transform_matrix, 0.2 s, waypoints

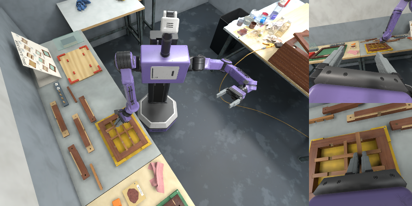R 439 -349 76, 38 -60 -71, -84 -54 0, 13. L 392 349 344, 47 -88 -7, -85 -43 -30, 94. Base. Camera 834 -123 1179, -46 4 -89, 3 100 3
right matrix: 0.380 -0.844 0.380 0.439 -0.596 -0.537 -0.597 -0.349 0.708 0.001 -0.706 0.076; gripper: 0.013
left matrix: -0.236 -0.848 0.474 0.392 -0.203 -0.434 -0.878 0.349 0.950 -0.303 -0.070 0.344; gripper: 0.094
base: 0.000 0.000 0.000

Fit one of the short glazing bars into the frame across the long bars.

right matrix: 0.371 -0.852 0.369 0.437 -0.602 -0.523 -0.603 -0.348 0.707 0.002 -0.707 0.059; gripper: 0.000
left matrix: -0.236 -0.848 0.474 0.393 -0.203 -0.434 -0.878 0.349 0.950 -0.303 -0.070 0.344
